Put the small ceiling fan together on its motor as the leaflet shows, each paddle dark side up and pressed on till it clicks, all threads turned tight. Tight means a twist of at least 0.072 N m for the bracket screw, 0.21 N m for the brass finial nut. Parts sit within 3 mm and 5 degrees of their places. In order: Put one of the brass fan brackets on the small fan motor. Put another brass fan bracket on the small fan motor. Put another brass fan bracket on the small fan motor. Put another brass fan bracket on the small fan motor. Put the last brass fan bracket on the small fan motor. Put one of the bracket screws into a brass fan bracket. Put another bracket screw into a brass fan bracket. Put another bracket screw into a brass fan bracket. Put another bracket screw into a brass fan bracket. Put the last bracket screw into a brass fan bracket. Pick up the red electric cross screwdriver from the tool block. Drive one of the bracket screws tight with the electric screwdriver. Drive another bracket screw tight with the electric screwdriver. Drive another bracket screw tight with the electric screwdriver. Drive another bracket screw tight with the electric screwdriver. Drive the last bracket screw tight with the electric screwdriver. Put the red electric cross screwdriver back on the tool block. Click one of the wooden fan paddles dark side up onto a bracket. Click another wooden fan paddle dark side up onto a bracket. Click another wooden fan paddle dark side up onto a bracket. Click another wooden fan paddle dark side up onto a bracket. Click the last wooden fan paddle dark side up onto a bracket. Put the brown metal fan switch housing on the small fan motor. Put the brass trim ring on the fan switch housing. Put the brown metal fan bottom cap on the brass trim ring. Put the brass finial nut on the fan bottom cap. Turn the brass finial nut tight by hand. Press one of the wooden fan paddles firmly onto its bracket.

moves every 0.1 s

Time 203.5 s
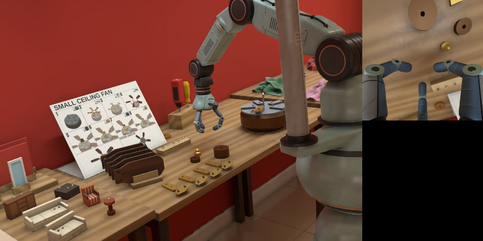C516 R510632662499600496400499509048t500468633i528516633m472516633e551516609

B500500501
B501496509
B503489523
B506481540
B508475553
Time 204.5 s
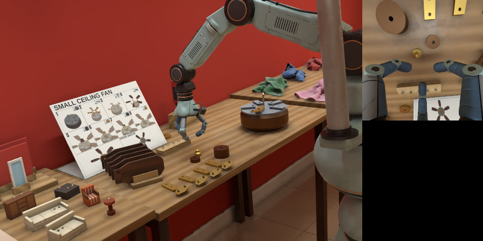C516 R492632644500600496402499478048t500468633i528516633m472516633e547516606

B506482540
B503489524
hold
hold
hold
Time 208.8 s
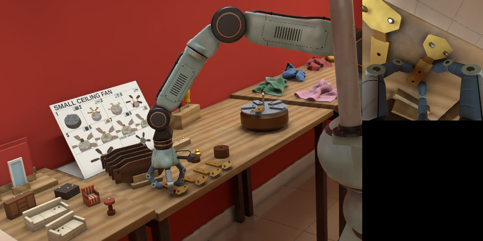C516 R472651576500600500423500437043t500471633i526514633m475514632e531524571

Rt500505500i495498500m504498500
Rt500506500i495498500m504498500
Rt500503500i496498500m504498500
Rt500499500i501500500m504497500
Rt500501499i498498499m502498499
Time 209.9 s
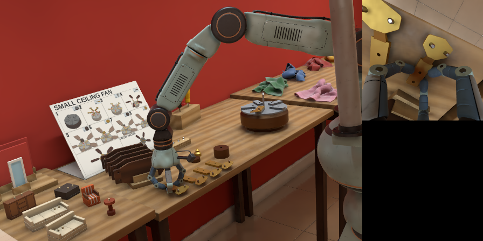C516 R472651576500600500423500437026t500474632i514512630m485512630e531524571

hold
R500500500
R500495500500501500500i498491497m502492497
R501489502
R505479507500503500500
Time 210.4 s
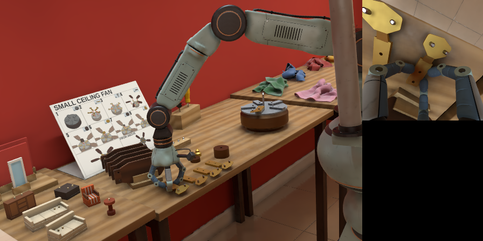C516 R472649576500600500422500437026t500474633i514512631m485512631e531522571

R509471514500506500500
R513466523500511499500i499491496m501491497
R517463531500515499500
R520462538500518499500
R522464542500519499500t500510494i500490497m500491498
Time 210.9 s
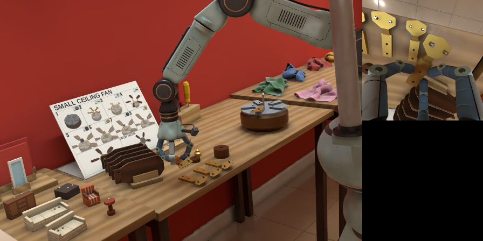C516 R480631590500600500410500457026t500474633i514511631m485511631e540506578

R522467545500521499500
R523469547500523499500
R523472547500523499500t500510495i495494495m505495495
R524472548501524499500
R526475549501524499500
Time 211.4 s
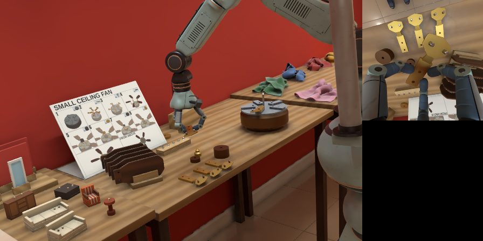C516 R493614616501600500400501498025t500474632i513511631m486511630e552493590

R526478549500525499500
R527481550500525499500m502494498
R528484550501525499500
R529487551501526499500
R530490551501526500500
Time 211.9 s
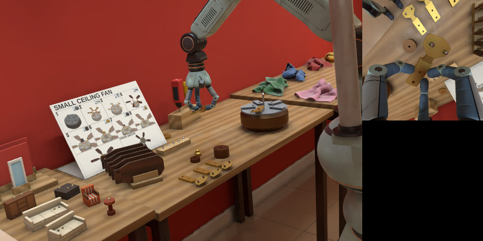C516 R508604643501600499411501545024t500474632i513512630m487512630e563489602

R531494551501526500500
R533497551500526499500
R533500550500525499500
R534503550501525500500
R535506549501525500500
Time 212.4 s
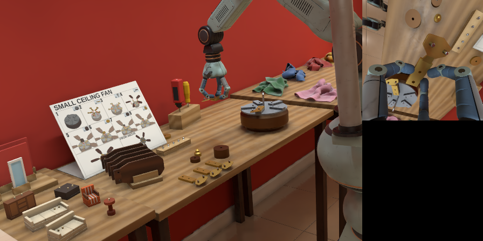C516 R525603671501600499442501581024t500474632i513512630m487512630e572493615

R536509548501524500500
R535512546501523500500
R535514545501522500500
R535518545501521500500
R535521544501521500500
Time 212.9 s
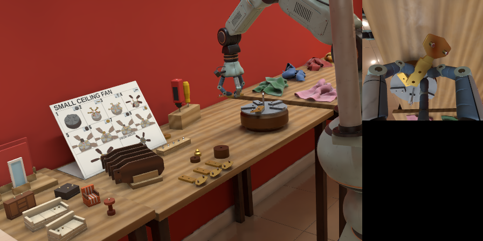C516 R545610697500600499482501598024t500474632i513512630m487512630e580504630

R532522540501518500500
R528522536501515500500
R520519528501511500500
R513515519501508500500
R506508509
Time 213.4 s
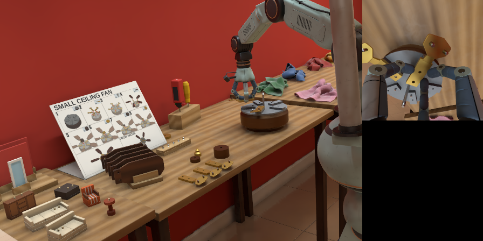C516 R558621714500600499509501600024t500474632i513512630m487512630e586521641

R502502502501501500500
R500499500
hold
hold
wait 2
R500501500501500501500
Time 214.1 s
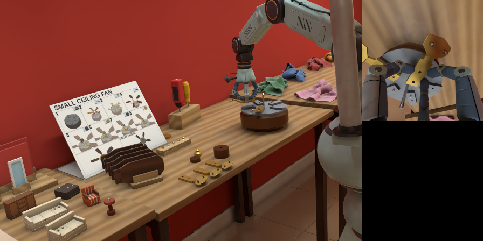C516 R559621715500600500509500600024t500474632i513512630m487512630e586521641

R501502500502500502500
R501503500503500503500
R500503501504500504500
R500504500504501504500
R501504500504501503500
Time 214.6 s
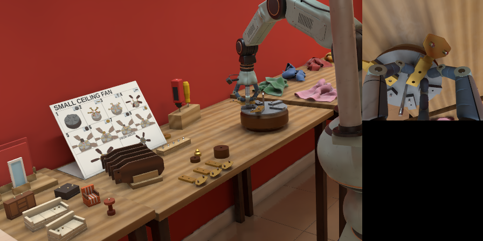C516 R559623715494600507510494599024t500474632i513512630m487512630e587517640

R501504500503500502500
R500504500
R499505500500500499500
R499505500
R500505500500500498500
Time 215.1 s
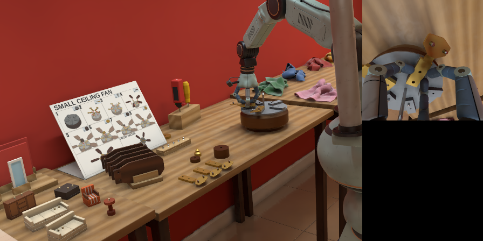C516 R559626715494599508510492599024t500474632i512512630m487512630e587517640

R500504500
R500503500500500499500
Rm503494497
hold
R500500500
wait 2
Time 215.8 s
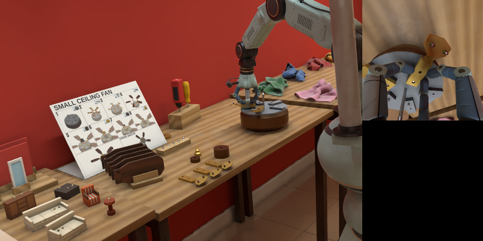C516 R559626715495600508510492599024t500474632i512512630m487512630e587518640

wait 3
Rt500507498i498496498m502496498
Rt500502499i499499499m501499499
Rt500499500i501501500m499501500
Rt500496500i503501500m497502500
Rt500494500i507503500m493503500
Rt500495500i510503502m491503502
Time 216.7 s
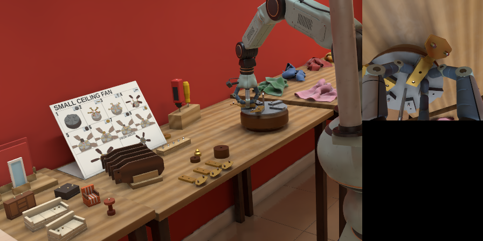C516 R559626715495600508510492599031t500471632i515513630m485514630e587518640

Rt500500501i509501502m492501502
Rt500502500i506500502m494500502
hold
Ri502500501m498500501
Rt500501500
hold
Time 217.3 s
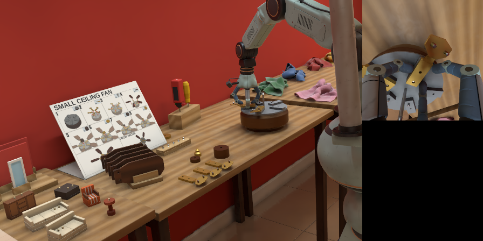C516 R559626715495600508510492599041t500471632i524514632m476515632e587518640

R499500501498500499500
R499499501496501498500
R499499501495501497500
R499498501495501497500
hold
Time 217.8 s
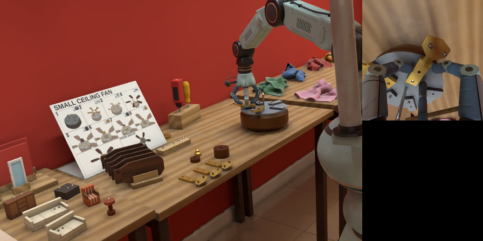C516 R559626716500600501512499599041t500471632i524515632m476515632e586523642

hold
Rt500502500i499499500m500499500
Rt500505500i496497500m504497500
Rt500505500
Rt500499500i496497500m504498500
Ri496497500m504498500
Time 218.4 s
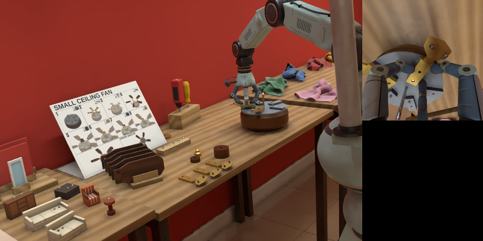C516 R559625716500600501512499599034t500474633i521513633m479512632e586524642

Ri496497500m504498501
Ri496497500m504498500
Ri496497500m504497500
Ri495497500m505497500
Ri495497500m500499500
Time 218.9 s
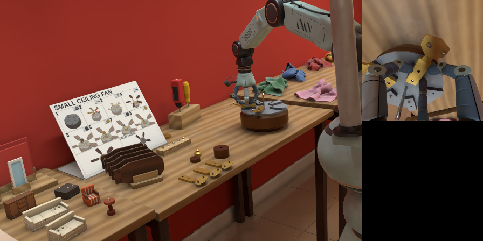C516 R559625716500600501512499599028t500471633i516510633m484510633e586524642

Rt500503500i499499499m501498499
Rt500506499i498497497m503497497
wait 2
Rt500503499i499498499m502497499
Rt500501500i500499500m500499500
Rt500498500i501501500m498501500
Rt500496500i503502500m496502500
Rt500494500i507503500m493503500
Rt500495500i510504500m491504500
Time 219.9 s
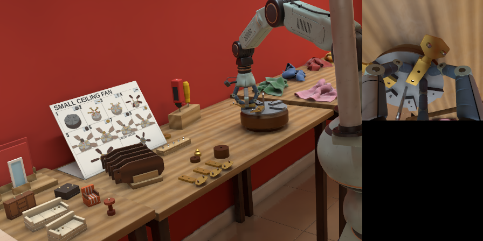C516 R559626716500600501512499599033t500469633i517512633m482512632e586524642

Rt500501499
Rt500504499
Rt500504500m498500500
hold
Rt500501500
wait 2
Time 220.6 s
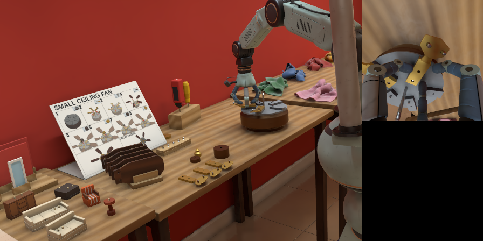C516 R559626716500600501512499599042t500471633i525515633m475514633e586524642

R500495500t500497500i503501500m497502500
R498489499500499500500
R491482494500496500500
R484478489499492499500
R474476482499486499500
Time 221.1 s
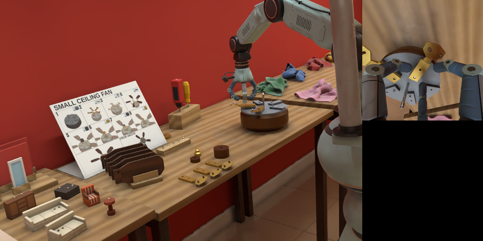C516 R555618713500600501505499600048t500468633i527516633m473516633e584519639

R464477475500481500500
R459480469500478500500
R456484465499475499500
R456488462499474499500
R457490460499474500500
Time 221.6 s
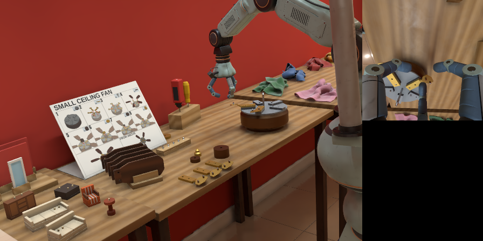C516 R533608696501600501463500593048t500468633i528516633m472516633e574508628

R459493458499474500500
R461495457499474500500
R462498454499473500500
R465500453500473500500
R468503451500473500500
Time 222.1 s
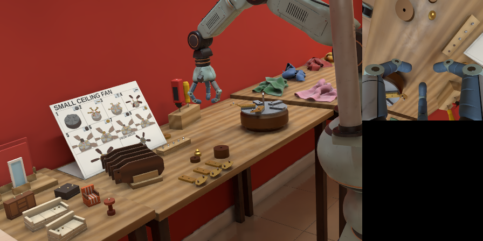C516 R512606671501600501422500563048t500468633i528516633m472516633e564501615

R470505449499473500500
R472508449499473500500
R474510449499473500500
R477513446499473500500
R480515446499473500500
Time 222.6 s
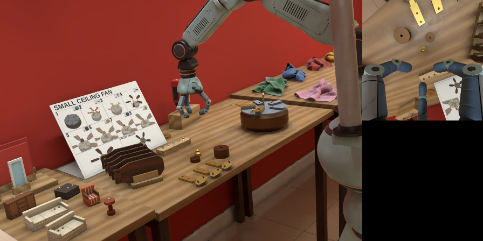C516 R497611643501600501401501516048t500468633i528516633m472516633e555498602

R482517446499472500500
R485519447499473500500
R488522447499474501500
R490524446499474501500
R493526448499474500500
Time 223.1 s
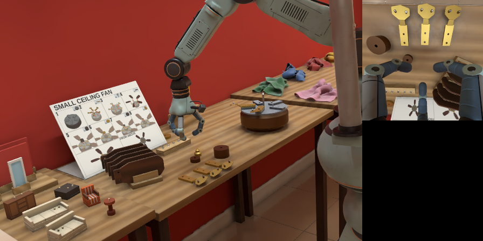C516 R489622613501600501406501465048t500468633i528516633m472516633e548499590

R495529450499474500500
R497530454499477501500
R499529459500480501500
R500524470500485500500
R500518480499490500500
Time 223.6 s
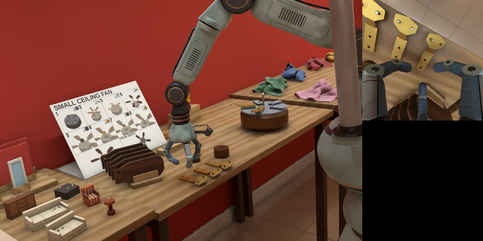C516 R488638590500600501428501431048t500468633i528516633m472516633e540506579

R500509490499495501500
R500503497
R500500500500500500500
hold
hold
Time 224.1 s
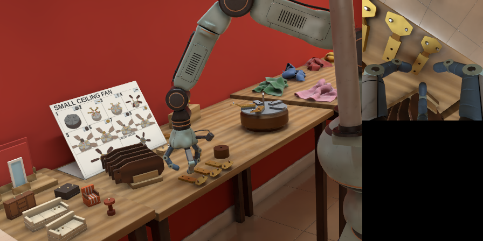C516 R488640587500600501431500427048t500468633i528516633m472516633e539507578

R500505501
R499510501
R499515502
R498517502499499500500
R499517501
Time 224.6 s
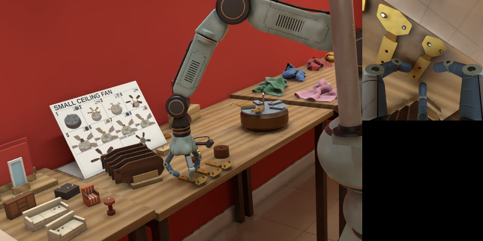C516 R487647588500600500432500427048t500468633i528516633m472516633e537512579

R499515501
R500511501
R500506500
R500503500
hold
Rm499500501
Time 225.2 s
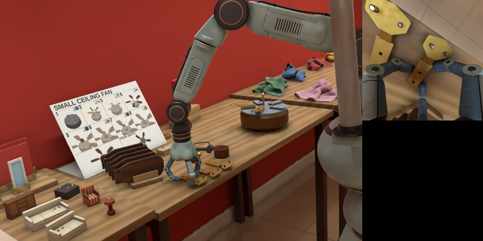C516 R487651588500600500432500427048t500468633i528516633m473516632e535516580

hold
Rt500504500i496498500m504498501
hold
Ri496498500
Rt500505500i496498500m504497500
Rt500506500i496498500m504497500
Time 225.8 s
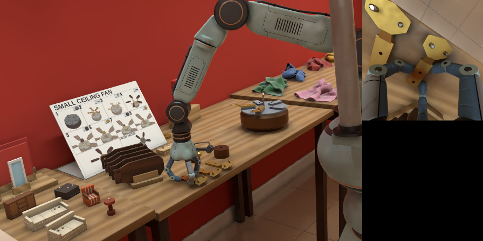C516 R487651588500600500432500427037t500473633i523513633m477513632e535516580

Rt500502500i496498500m504497500
Rt500499500i500499500m500499500
Rt500502498i496497497m504497497
Rt500506496i493495495m507495495
Rt500509496i490493494m510494494
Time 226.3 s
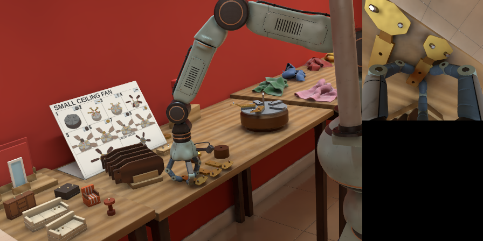C516 R487651588500600500432500427031t500474632i518512631m481512630e535516579

Ri493494496m507495496
Rt500509496i495493497m505494497
Ri497493498m503494498
Rt500509496m502493498
hold
R500500500i498492497
R500495500
